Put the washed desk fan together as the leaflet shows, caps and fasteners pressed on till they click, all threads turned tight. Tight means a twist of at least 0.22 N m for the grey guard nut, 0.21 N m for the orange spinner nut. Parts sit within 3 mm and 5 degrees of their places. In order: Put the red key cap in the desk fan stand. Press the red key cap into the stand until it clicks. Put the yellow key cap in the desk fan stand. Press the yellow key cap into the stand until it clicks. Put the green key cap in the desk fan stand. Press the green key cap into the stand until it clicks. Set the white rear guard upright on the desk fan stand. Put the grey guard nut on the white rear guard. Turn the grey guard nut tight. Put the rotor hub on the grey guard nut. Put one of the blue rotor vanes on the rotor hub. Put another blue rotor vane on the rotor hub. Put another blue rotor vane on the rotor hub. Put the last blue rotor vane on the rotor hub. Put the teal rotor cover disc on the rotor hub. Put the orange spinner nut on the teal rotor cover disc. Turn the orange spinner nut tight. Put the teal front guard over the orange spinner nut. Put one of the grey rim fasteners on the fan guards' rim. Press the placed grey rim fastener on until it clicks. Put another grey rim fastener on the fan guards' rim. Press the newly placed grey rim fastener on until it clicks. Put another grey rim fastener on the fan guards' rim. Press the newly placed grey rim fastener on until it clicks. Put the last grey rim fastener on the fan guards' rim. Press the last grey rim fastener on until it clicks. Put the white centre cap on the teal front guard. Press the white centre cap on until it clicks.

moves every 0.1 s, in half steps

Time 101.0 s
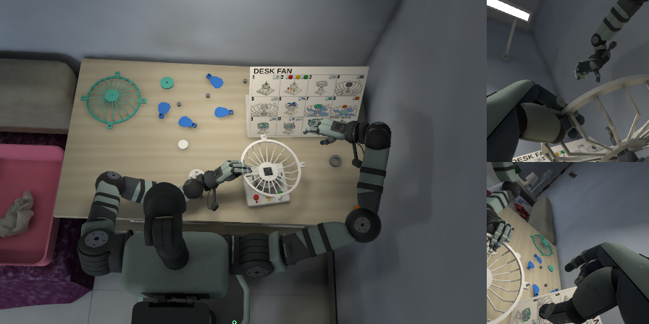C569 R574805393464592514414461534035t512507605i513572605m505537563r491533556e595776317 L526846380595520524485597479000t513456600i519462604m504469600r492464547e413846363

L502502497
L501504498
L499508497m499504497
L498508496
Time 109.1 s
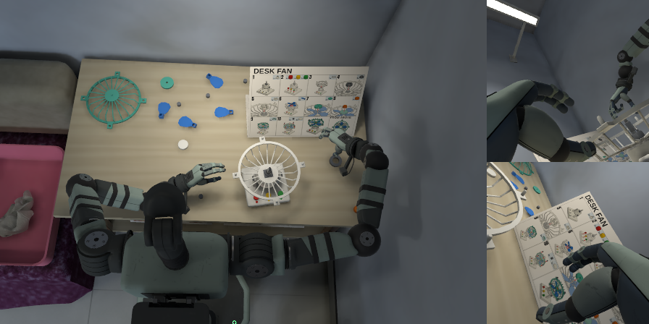C569 R596843403490598515448482583061t513504605i520577606m505578605r491534555e601797312 L501849378595522523482596479052t512493604i520428605m505428605r492466555e390840359

R554606526483556489500t500511499i500495500m500494499r500500498 L400454521493500519500e394410474
R551602527484552492500t500499500i500501500m500499500r500499500 L385452523490502524500e386396453
R546598524487546494500t500495499i500501499m500501500 L382452524490502527500
R536582518490534496500 L381454525491502530500
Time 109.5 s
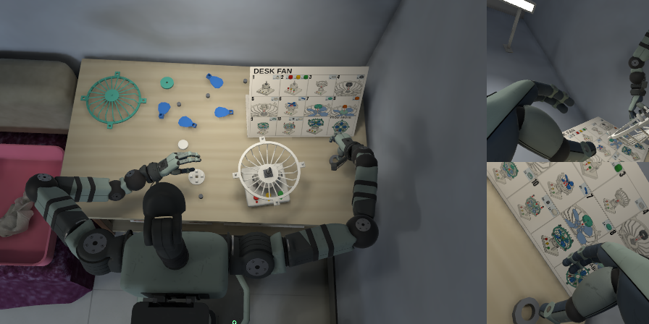C569 R608865409499600504482496598058t513505605i520577606m505576605r491533555e600796319 L478840382590539521467590473052t512493604i520428605m505428605r492466555e367819350

R528562512494524499500 L381456525490502531500
R516540508496516500500 L379456524491502534500
R507526504498508499500 L380456523492502535500
R502514501500504500500 L379456524492502535500
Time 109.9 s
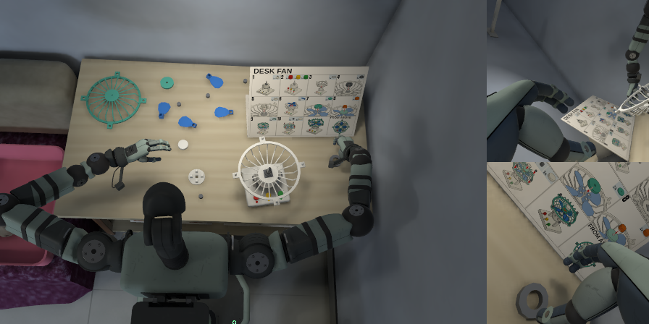C569 R612876411500600500494500600063t513502604i520577605m505577605r491533555e598796326 L453832388578561516446578468052t512493604i520428605m505428605r492466555e352803328

R500508500500502500500 L379458524494500536500
R498504499 L381460525496500537500
R498500499 L381462525497502536500
L381462525498502534500
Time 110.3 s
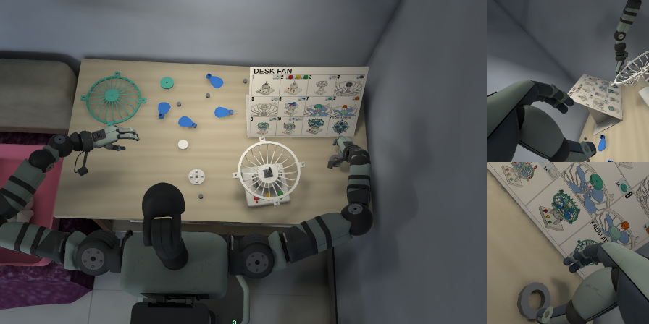C569 R613877411500600500495500600063t513501604i520577605m505577605r491533555e598797327 L427824393560579514428560466052t512493604i520428605m505428605r492466555e349800316

L381462525501502533500
R499498497 L384464525500502531500
L392466523500502526500
L413472519502502520500
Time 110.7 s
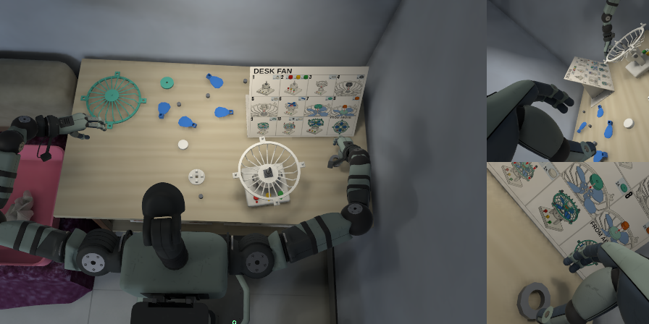C569 R613877411500600500495500600063t513501604i520577605m505577605r491533555e598797327 L402817398543590513417544466052t512493604i520428605m505428605r492466555e350794318

L436480512502502515500e513468532
L465490507
hold
hold
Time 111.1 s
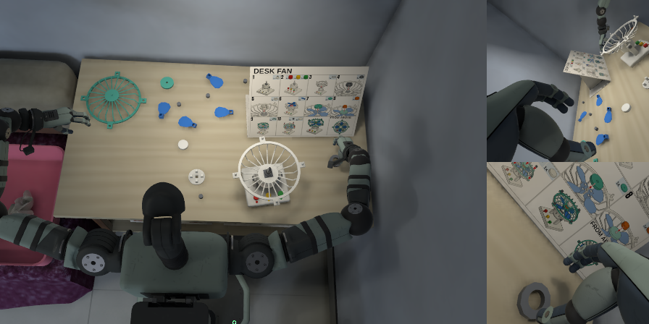C569 R613877411500600500495500600063t513501604i520577605m505577605r491533555e598797327 L393814400537592513414539467052t512493604i520428605m505428605r492466555e352790322

hold
hold
hold
R501498498 L501502498
hold
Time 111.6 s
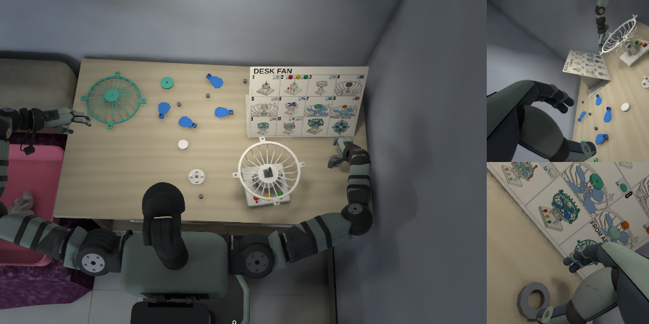C569 R613877411500600500495500600063t513501604i520577605m505577605r491533555e598797327 L393815400537592513414539467052t512493604i520428605m505428605r492466555e352790322

hold
hold
R502520489
R504540482501502498500
R504548482 L501500498
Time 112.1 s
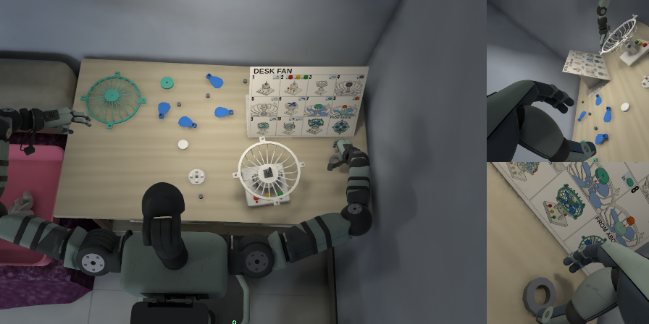C569 R613880410500600500495500600063t513501604i520577605m505577605r491533555e598798326 L393815400537592513414539467052t512493604i520428605m505428605r492466555e352790322

R502542489t500504500i500496500m500498500
R499532494t500507500i500493500m500495500
R499520497t500507500i500493500
R499508497t500506500i500493500m500495500
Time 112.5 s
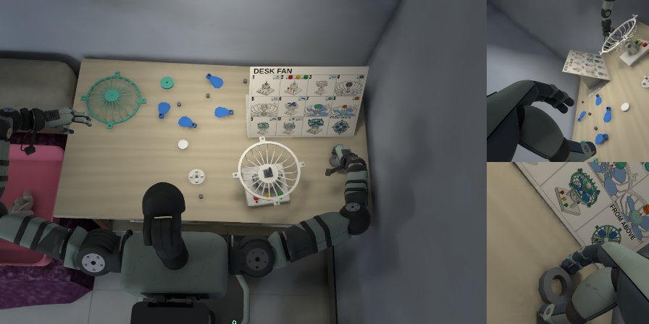C569 R614889408501600500496500600053t513507604i520571605m505573605r491533555e598801328 L393815400537592513414539467052t512493604i520428605m505428605r492466555e352790322

Rt500505500i500494500m500495500
R498498499t500505500i500495500m500495500
Rt500504500i500495500m500495500
Rt500499500i500500501m500495500
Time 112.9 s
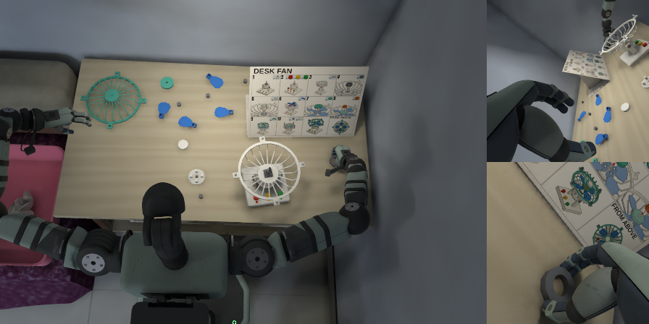C569 R614889408501600500496500600043t513511604i520566605m505568605r491533555e598801328 L393815400537592513414539467052t512493604i520428605m505428605r492466555e352790322

Rm500495500
Rt500501500i500499500m501500500
Rt500509499i499496499m500498499r500501499
Rt501517499i499493499m500496499r500500498
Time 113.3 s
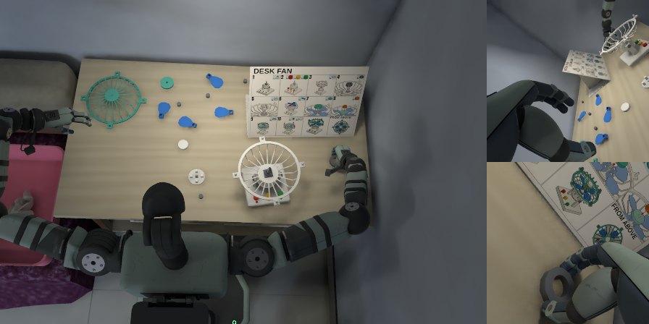C569 R614889408501600500496500600041t513511604i520565605m505565605r491534555e598801328 L393815400537592513414539467052t512493604i520428605m505428605r492466555e352790322

Rt501519497i499492499m499492498r500500497
Ri499491499
Rt501517497i499489499m500490498r500500498
R499494497500498500500r500500498
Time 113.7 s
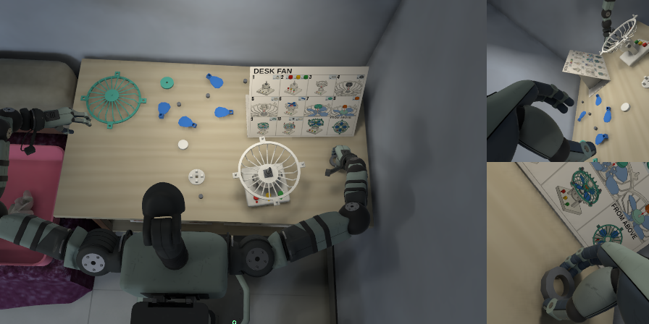C569 R613889408501600500496500600039t513513604i520565606m505565605r491534552e598801328 L393815400537592513414539467052t512493604i520428605m505428605r492466555e352790322

R499474497500496500500i499490498r500500498
R497448498500492500500
R479428496500474500500r500501498e505480480
R461418495500456500500e503478483
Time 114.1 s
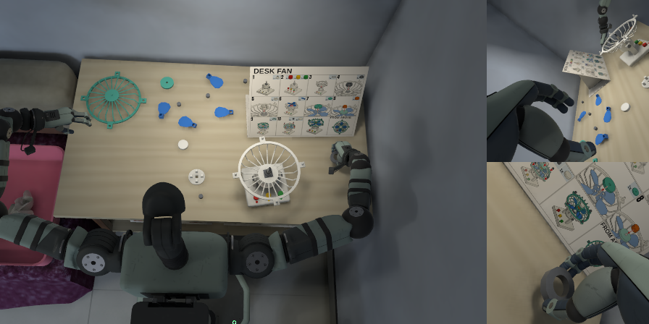C569 R612880408501600500487500599039t513513604i520564605m505565605r491534550e599798325 L393815400537592513414539467052t512493604i520428605m505428605r492466555e352790322

R447420495500444500500
R442428495500440500500t501518497r500501498
R440438494498438499500
R443444493498436499500
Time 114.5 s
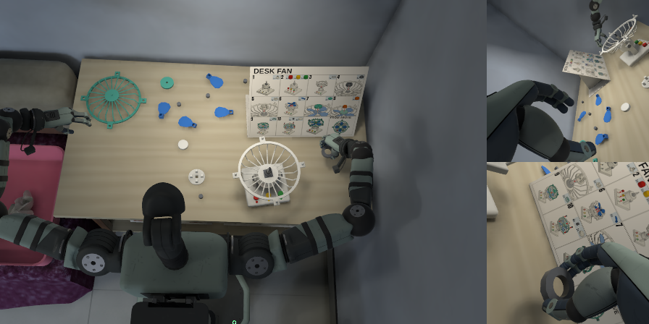C569 R599864408501600501442500582039t513513605i520564605m505565605r491535547e598791325 L393815400537592513414539467052t512493604i520428605m505428605r492466555e352790322

R443448493499438502500
R445450494499438502500
R445452494499438502500
R445454494498438499500
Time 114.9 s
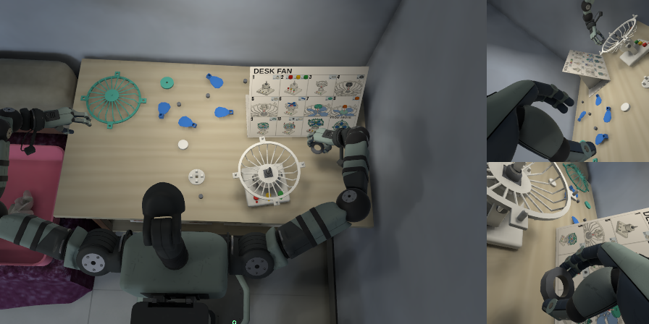C569 R587853407500600501412500547039t512513605i520564605m505565605r491535547e592783333 L393815400537592513414539467052t512493604i520428605m505428605r492466555e352790322

R443456493498438499500
R442454495500438500500
R440456494499440502500
R438456494499440502500
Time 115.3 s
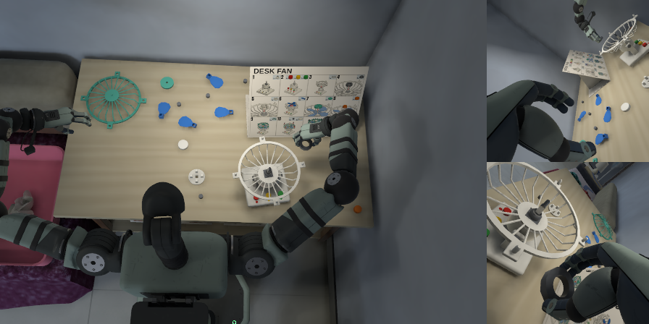C569 R574844406500600501400500504039t512513605i520564605m505565605r491535547e583774342 L393815400537592513414539467052t512493604i520428605m505428605r492466555e352790322

R436456493500438500500
R431454493500438500500
R427454493500442500500
R424458493500446500500
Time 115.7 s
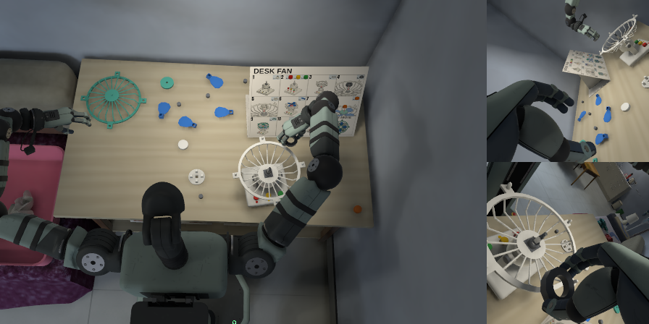C569 R559835405501600501408501461039t512513605i520564605m505565605r491535547e570765349 L393815400537592513414539467052t512493604i520428605m505428605r492466555e352790322

R434472492500456500500
R452488494499470502500
R474498496499484502500
hold
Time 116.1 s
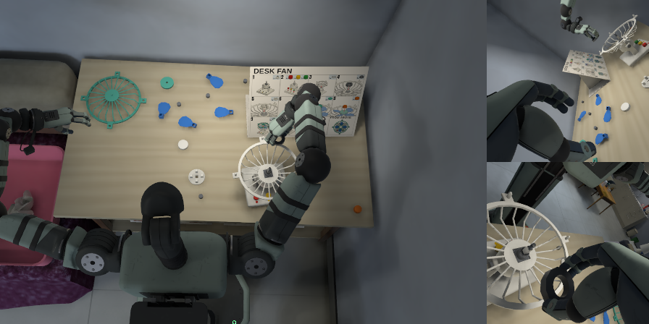C569 R550832405500600501418501443039t512513605i520564605m505565605r491535547e562761352 L393815400537592513414539467052t512493604i520428605m505428605r492466555e352790322

hold
hold
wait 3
L501498498
hold
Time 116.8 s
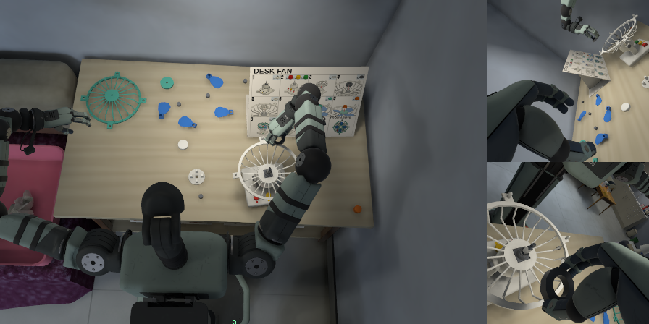C569 R550832405500600501418500443039t512513605i520564605m505565605r491535547e562761352 L393815400537592513414539467052t512493604i520428605m505428605r492466555e352790322

hold
B500501499
B501507492
R501498498 B502519479
R498498499 B505532463
